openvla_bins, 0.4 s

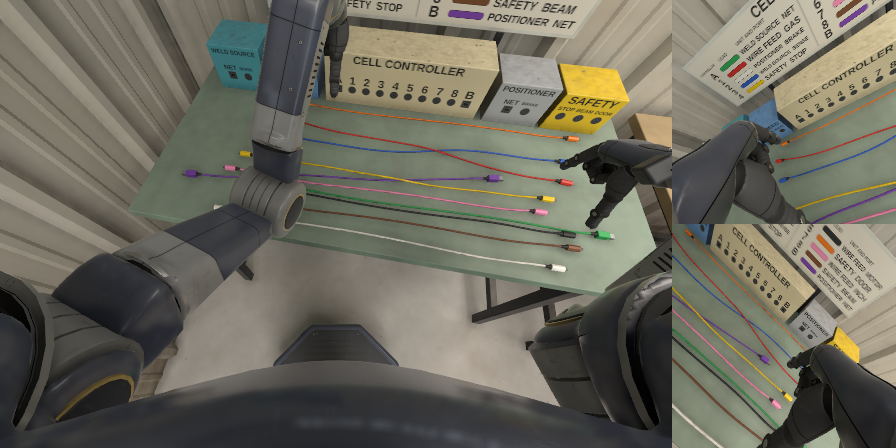R 419 -56 480, 0 45 89, 0 -89 45, 72, tips 15 -12 123, 15 105 124, 6 44 75, -10 40 66, -22 39 60. L -4 -284 507, 0 45 89, 0 89 -45, 72, tips 15 12 123, 15 -106 124, 6 -43 75, -10 -40 66, -22 -39 60. Base. Head 0 63. Camera 621, 0 -45 -89

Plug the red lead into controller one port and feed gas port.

128 128 128 128 128 128 190 128 128 128 128 128 128 128 128 128 128 128 128 128 128 128 128 128 128 128 128 128 190 128 128 128 128 128 128 128 128 128 128 128 128 128 128 128 201 104 105 128 128
